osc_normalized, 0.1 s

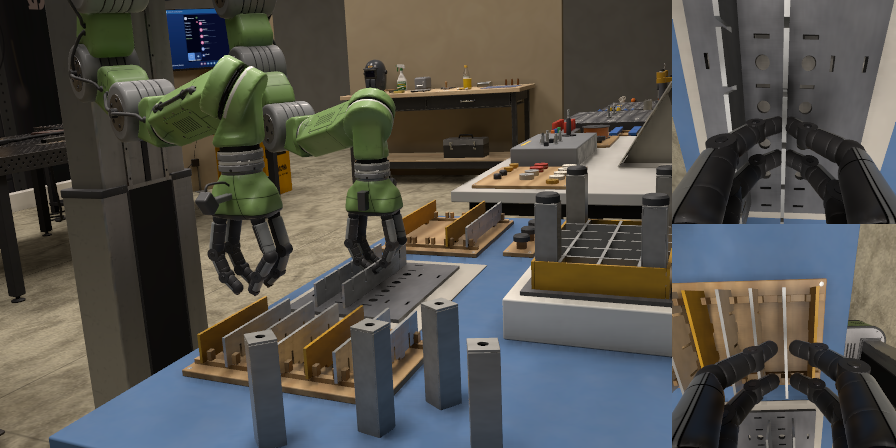R 433 -369 109, 0 0 -100, -100 0 0, 10, tips 18 -13 146, 18 13 147, -18 13 146, -18 -13 146. L 468 -49 46, -2 0 -100, 100 0 -2, 0, tips 19 6 145, 18 -7 146, -18 -6 145, -18 7 145. Base. Camera 988 -1152 385, -46 86 -21, 89 46 -7

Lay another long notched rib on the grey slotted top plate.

[0.000, 0.000, 0.000, 0.000, 0.000, 0.000, 0.84, 0.000, 0.000, 0.000, 0.000, 0.000, 0.000, 0.000, 0.000, 0.000, 0.000, 0.000, 0.000, -0.003, 0.005, -0.014, 0.000, 0.000, 0.000, 1.00, 0.000, 0.000, 0.000, 0.000, 0.000, 0.000, 0.000, 0.000, 0.000, 0.000, 0.000, 0.000, 0.000, 0.000, 0.000]
